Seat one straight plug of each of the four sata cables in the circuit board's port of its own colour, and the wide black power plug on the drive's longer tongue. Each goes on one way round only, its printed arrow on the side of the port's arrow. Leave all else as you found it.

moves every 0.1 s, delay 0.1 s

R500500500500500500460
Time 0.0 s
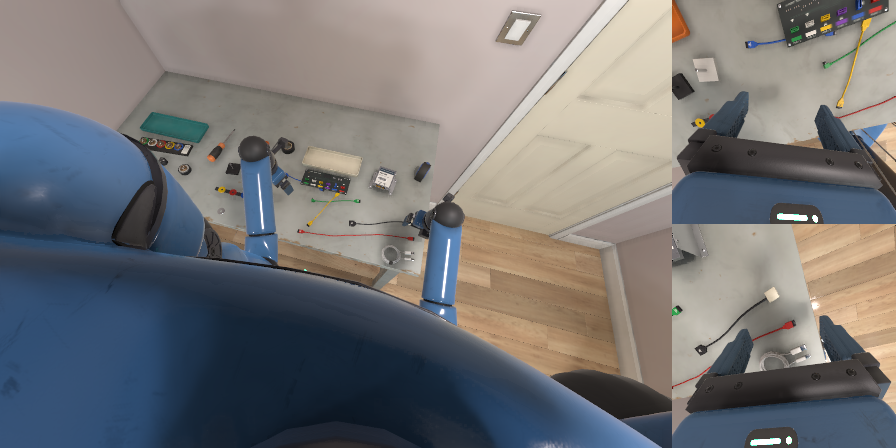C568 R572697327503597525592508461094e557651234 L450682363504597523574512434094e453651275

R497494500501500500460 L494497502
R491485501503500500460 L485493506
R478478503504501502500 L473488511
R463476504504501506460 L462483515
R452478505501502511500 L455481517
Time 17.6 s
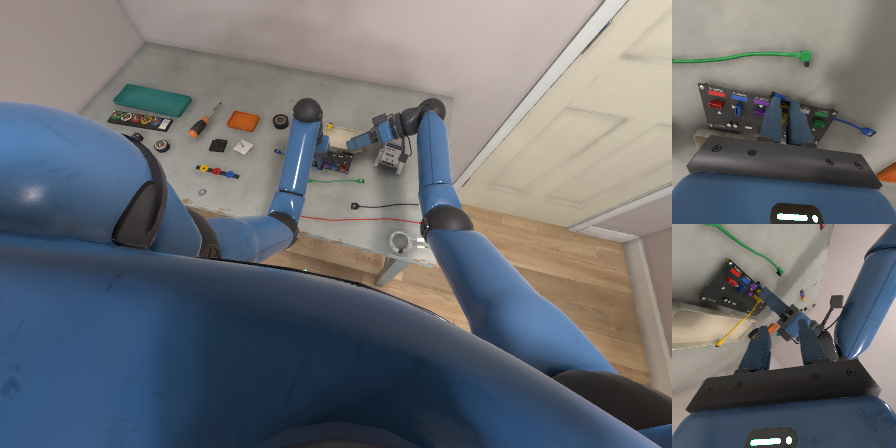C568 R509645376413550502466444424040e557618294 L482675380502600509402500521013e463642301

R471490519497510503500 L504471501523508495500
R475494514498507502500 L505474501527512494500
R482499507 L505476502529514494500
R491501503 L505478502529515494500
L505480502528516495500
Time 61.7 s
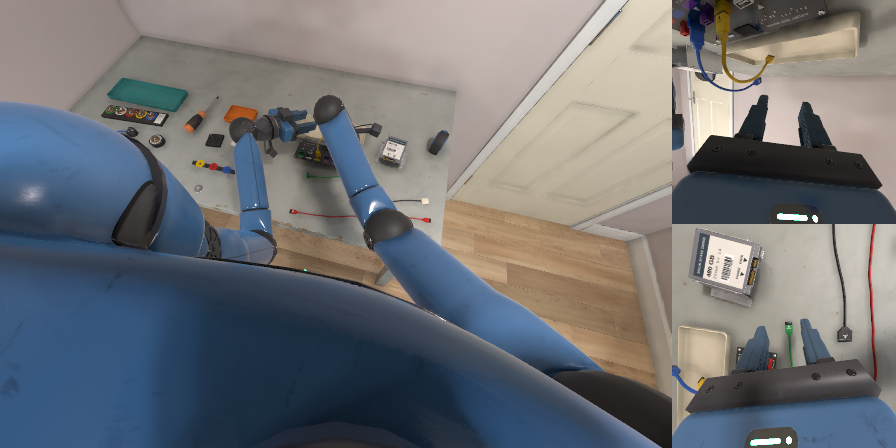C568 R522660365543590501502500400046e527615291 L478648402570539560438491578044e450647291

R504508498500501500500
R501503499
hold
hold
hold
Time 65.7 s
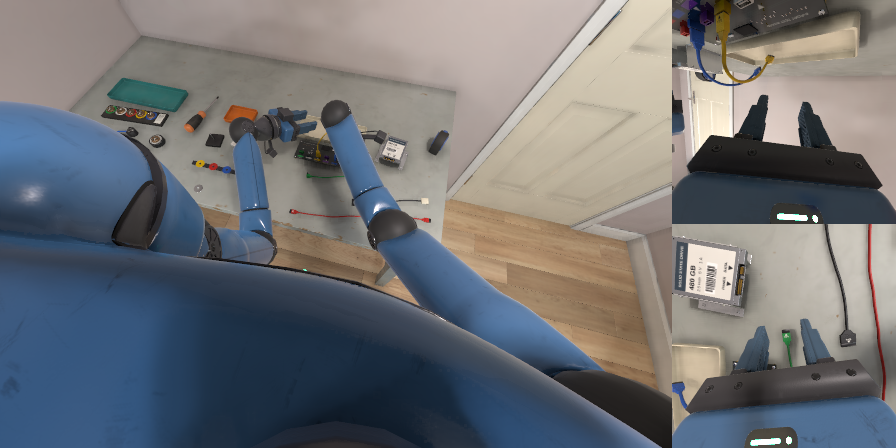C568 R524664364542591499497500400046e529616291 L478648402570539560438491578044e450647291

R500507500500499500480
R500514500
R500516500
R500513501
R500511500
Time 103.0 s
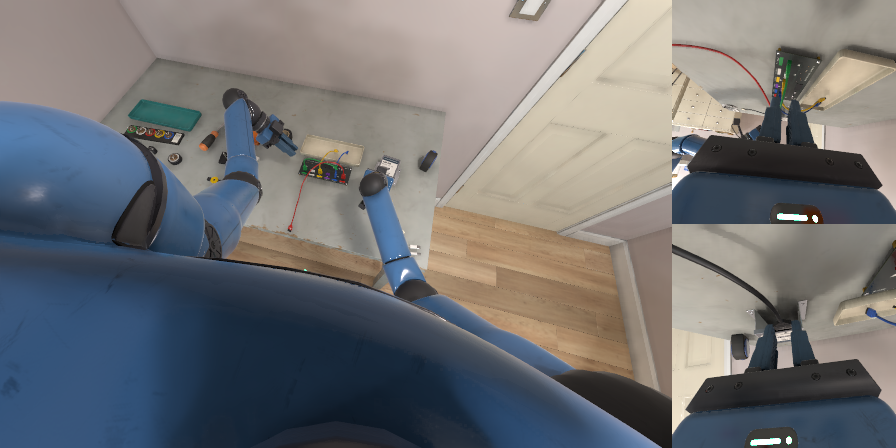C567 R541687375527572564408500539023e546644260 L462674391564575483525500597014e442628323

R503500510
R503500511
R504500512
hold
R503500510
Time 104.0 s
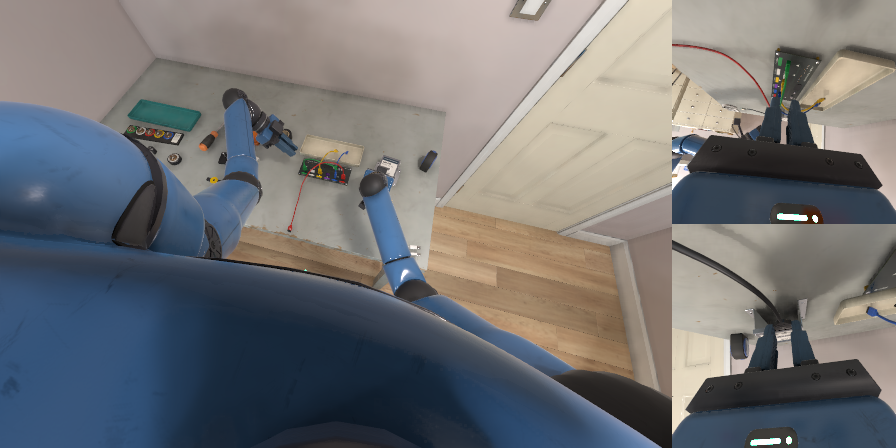C568 R541687375527571565408500539023e546644259 L462674390564575483525500597014e441628322

hold
hold
R500499501 L499496496504500500500
R502499506 L499491493509500499500
R503499507 L500488491516500499500
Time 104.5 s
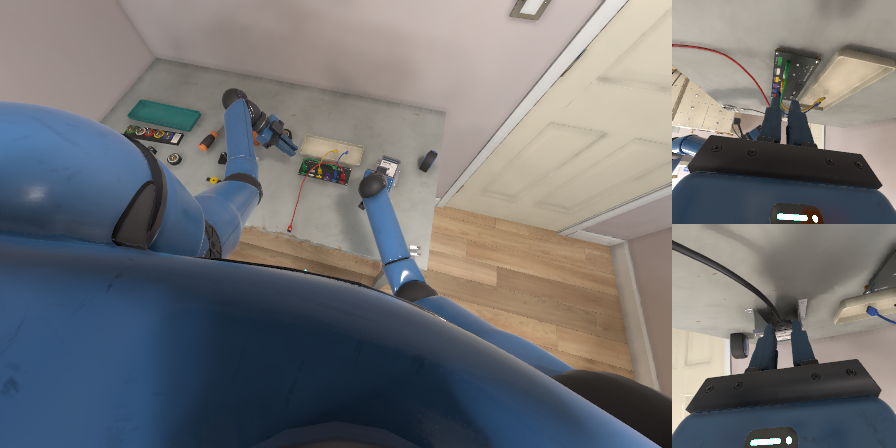C568 R541687375528571565408500539023e545644259 L462673390564576485525498597014e441629320

R503499506 L500487490521500500540
R501499503 L501486489524500499540
R500499501501500500510 L502485489524501499540
R500499500501500500508 L501485489518501499540
R500499499 L500488490511500499540
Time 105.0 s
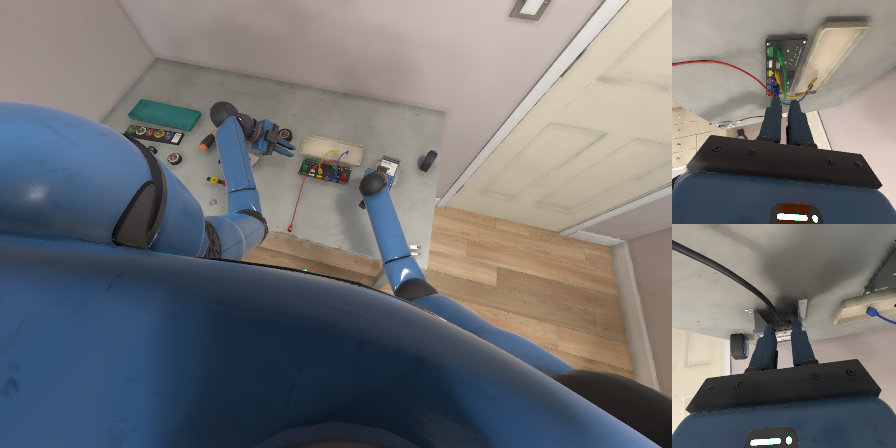C568 R542687375527572564408500539023e546643260 L462666384564575515525461589017e444643301

L500494494505500500538
R499500499 L500498498502500500500
R498497497
R497493494
R495486489
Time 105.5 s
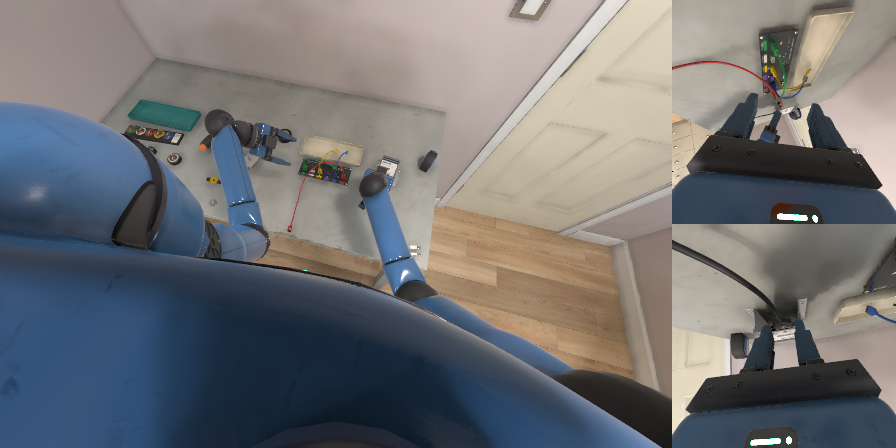C568 R541686374527571565408500539031e546644258 L462662381565573523525452584070e445645295

R494480486
R493473484
R493468482
R497473482
R501481482500500500539
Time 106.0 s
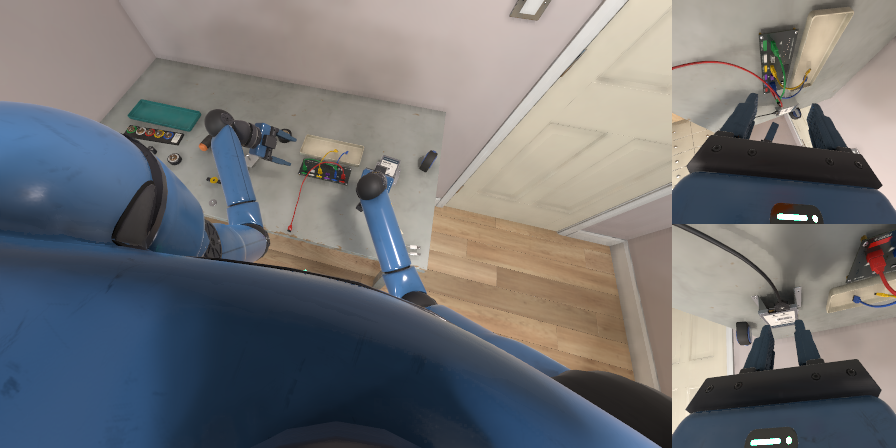C568 R538674366527571565408500539031e546646253 L462662381565573523525452584070e445645295

R503482479
R504481477
R503484480
R502488486
R501494494
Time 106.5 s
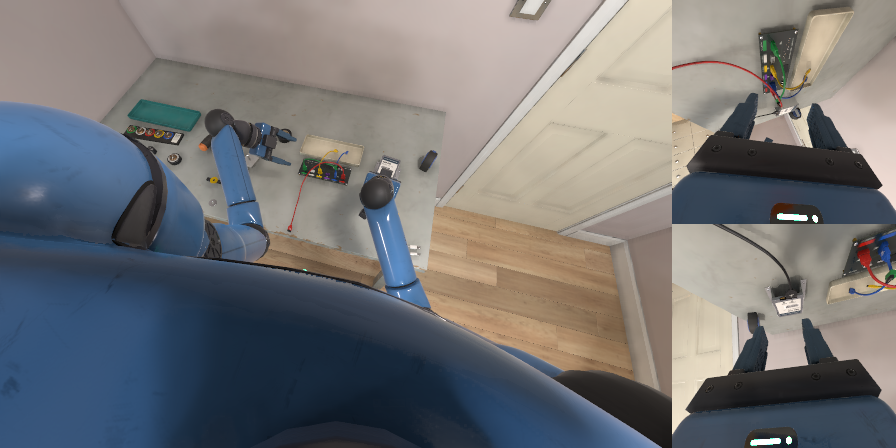C568 R539664355527571565408499538057e547649245 L462662381565573523525452584070e445645295

R500498499
hold
hold
hold
hold
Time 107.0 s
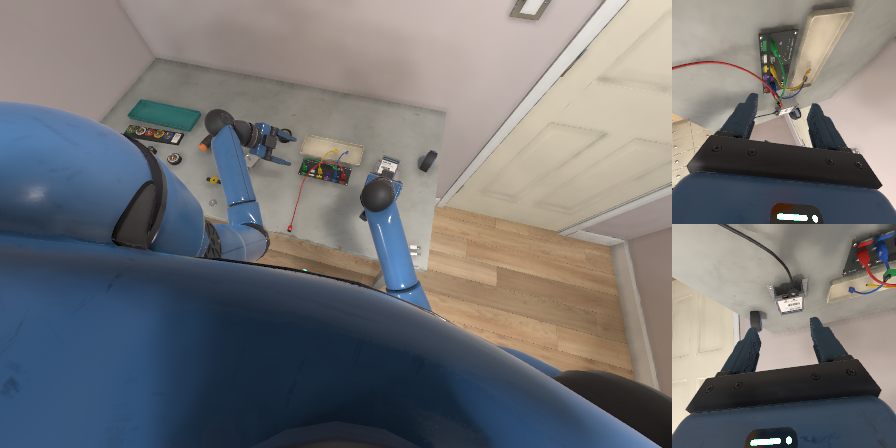C568 R539663353527571565408500539070e548649244 L462662381565573523525452584070e445645295

hold
hold
hold
hold
hold
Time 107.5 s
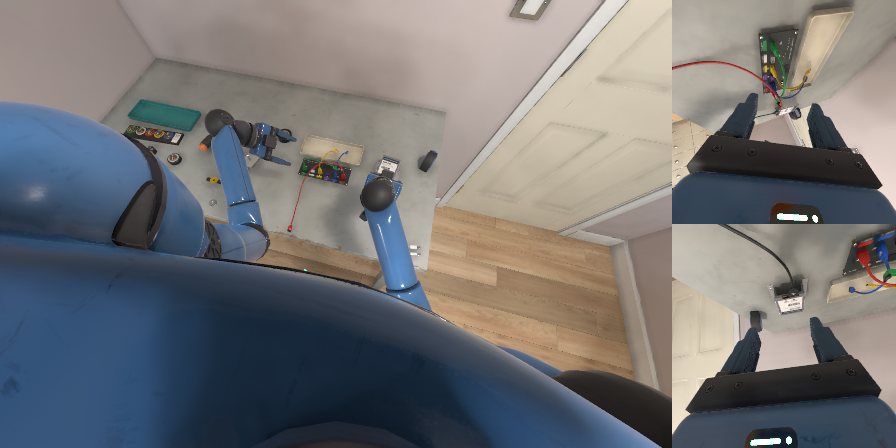C568 R539663353527571565408500539070e548649244 L462662381565573523525452584070e445645295

hold
hold
hold
hold
hold
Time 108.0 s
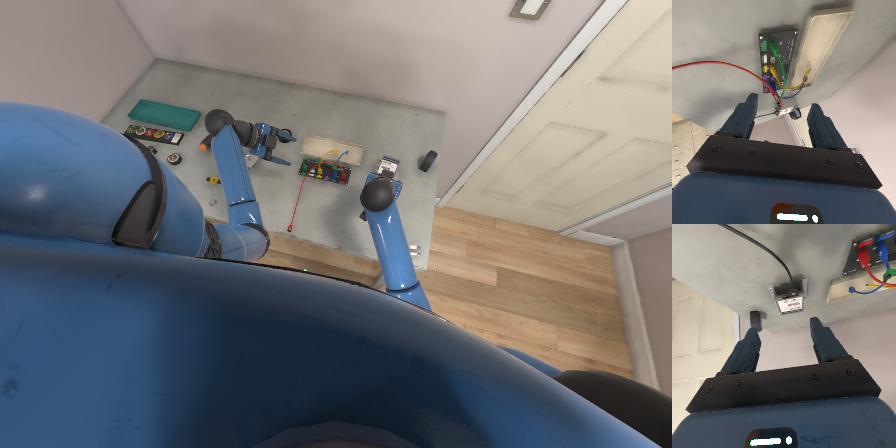C568 R539663353527571565408500539070e548649244 L462662381565573523525452584070e445645295

done
